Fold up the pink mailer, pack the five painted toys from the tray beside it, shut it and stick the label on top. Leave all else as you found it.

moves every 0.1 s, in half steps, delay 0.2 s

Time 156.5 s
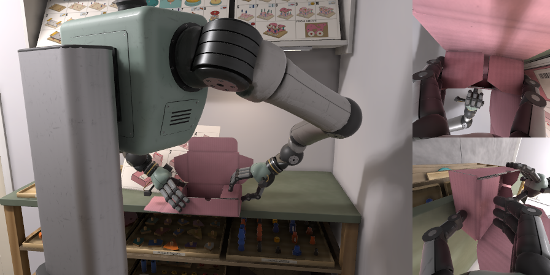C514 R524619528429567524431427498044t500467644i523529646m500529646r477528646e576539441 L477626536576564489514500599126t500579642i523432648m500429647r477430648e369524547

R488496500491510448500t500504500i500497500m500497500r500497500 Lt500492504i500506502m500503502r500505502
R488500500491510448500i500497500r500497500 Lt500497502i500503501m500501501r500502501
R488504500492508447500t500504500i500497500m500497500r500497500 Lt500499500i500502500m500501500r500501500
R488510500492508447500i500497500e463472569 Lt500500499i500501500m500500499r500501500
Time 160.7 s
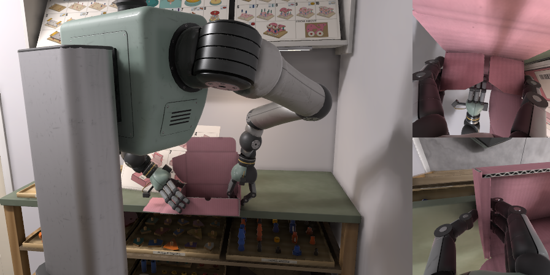C514 R524630530484598510402483509003t500487643i523509645m500508646r477508645e564532460 L476626534576564495507500600126t500583640i523431647m500430646r477430646e368525546

R497506501 L503498495500498500500r500502500
R497510498501500498500 Lt500496502i500502501m500501500r500503501
R497512498499502497500 Lt500492504i500505501m500503500r500504501
R498516496499502497500 Lt500488506i500508502m500504501r500506502
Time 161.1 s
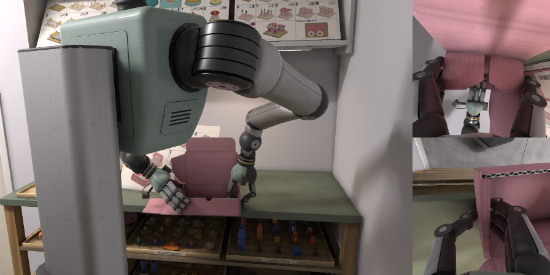C514 R524630532484598510401484505003t500487643i523509645m500508646r477508645e563532461 L476626533576564498503500600126t500585640i523431647m500429646r477430646e368525545

R498520496 Lt500485506i500509502m500505501r500507502
R498522496t500524487m500488494r500488494 Lt500486506
Lt500488505m500503501
Lt500492504i500507502m500502501r500505502
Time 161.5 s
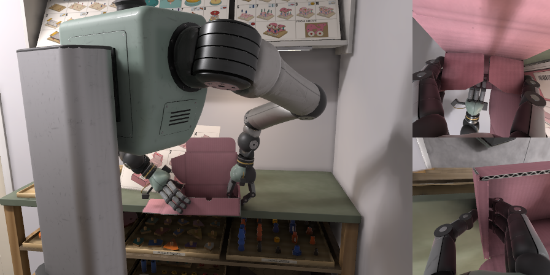C514 R524631532487599510401486506003t500488642i523508644m500508645r477508645e562532462 L476626533577564498503500600126t500582641i523432648m500431646r477430647e368525546

Lt500495502i500505501m500500501r500504501
Lt500496502i500502501r500503501
R498522496 Lt500497502r500502501
R498526496 Li500501501m500501500
Li500503501
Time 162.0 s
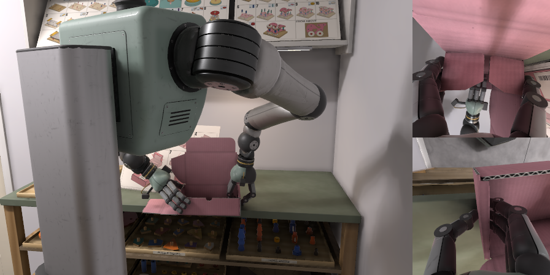C514 R525631532487599510401486506003t500489642i523509645m500509645r477509645e562532462 L476626533577564497503500600126t500584640i523431648m500429646r477430647e368525546

R496526495 Lt500492504i500505501m500502500r500504501
Lt500489505i500507502m500503501r500505501
Lt500486506i500509502m500504501r500507502
R496524495498500499500t500519491i500489496m500488496r500488496 Lt500489505i500508502m500503501r500506502
R496518495t500508497i500495499m500495499r500495499 Lt500492504i500507502m500501501r500505502
R496510495497502498500t500499500i500499500m500499500r500499500 Lt500494503i500505501r500504501
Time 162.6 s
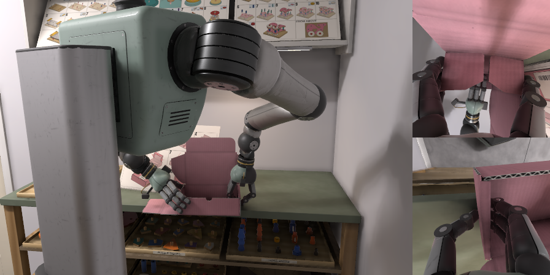C514 R525631532487599511401486506003t500489641i523509645m500509645r477509645e562532462 L476626533577564498503500600126t500583641i523432648m500430646r477430647e368525546

R495502497495502497500i500501500m500500499r500500499 Lt500495502i500504501m500501500
R498494496496500495500m500501499r500501499
R498490496t500501500i500501500 Lm500501500r500504501
Rt500500499i500502499m500503500r500503500 Lt500496502i500503501r500502501
